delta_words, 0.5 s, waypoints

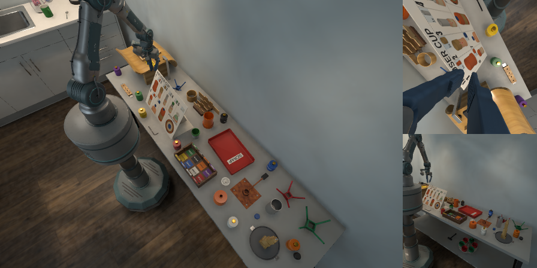R -314 947 1104, 0 100 0, -97 0 23, 14. Base. Camera 2090, 2 85 53, 100 -2 0

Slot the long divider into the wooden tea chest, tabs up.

R right 189 down 36 near 35 ccw 19 tipright 1 B500500500
